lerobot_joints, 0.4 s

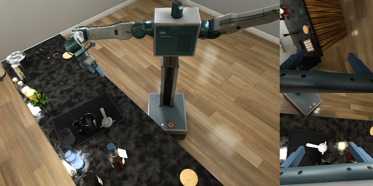R joints 26 86 108 117 -101 65, 430 -468 364, 8 42 -90, 59 71 39, 110. L joints -29 126 67 -7 71 168, 604 591 366, 33 -53 -79, -22 76 -60, 110. Torso joints 889. Camera 1189 -121 1168, -60 -9 -79, -6 100 -6
{"right_j1.pos": 26.3, "right_j2.pos": 86.3, "right_j3.pos": 108.2, "right_j4.pos": 117.3, "right_j5.pos": -101.1, "right_j6.pos": 64.8, "right_grip.pos": 100, "left_j1.pos": -29.3, "left_j2.pos": 125.9, "left_j3.pos": 67.2, "left_j4.pos": -7.1, "left_j5.pos": 70.6, "left_j6.pos": 168.3, "left_grip.pos": 100, "t1.pos": 889.0}

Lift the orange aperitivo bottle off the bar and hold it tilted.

{"right_j1.pos": 30.1, "right_j2.pos": 62.0, "right_j3.pos": 99.2, "right_j4.pos": 101.7, "right_j5.pos": -97.3, "right_j6.pos": 90.5, "right_grip.pos": 100, "left_j1.pos": -24.1, "left_j2.pos": 111.4, "left_j3.pos": 90.5, "left_j4.pos": 11.8, "left_j5.pos": 42.0, "left_j6.pos": 168.0, "left_grip.pos": 100, "t1.pos": 889.0}
